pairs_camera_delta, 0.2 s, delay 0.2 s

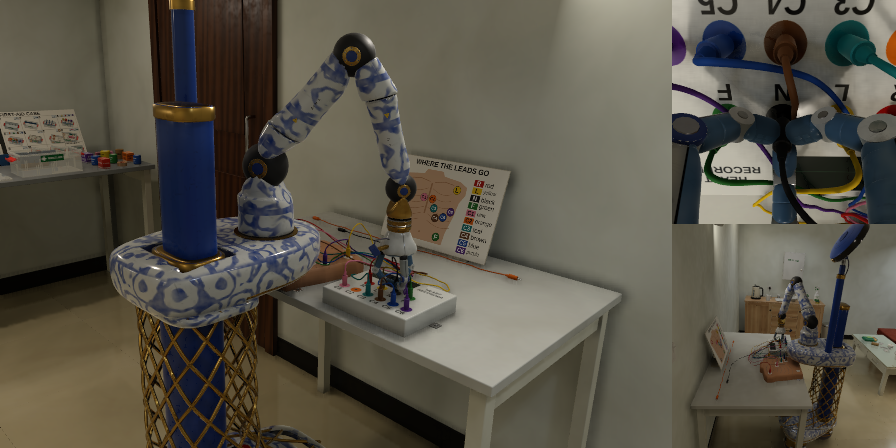R 150 157 1459, -2 96 27, -27 -26 93, 7, tips 0 -12 132, 9 5 132, -10 6 133. Base. Camera 614, 3 -96 -28

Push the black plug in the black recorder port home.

position x=+0 y=+8 z=+2 grip=-7 thumb thumb_x=+0 thumb_y=+15 thumb_z=-11 index index_x=-19 index_y=-10 index_z=-17 middle middle_x=+20 middle_y=-12 middle_z=-18 | base forward=+0 left=+0 turn_left=+0.0
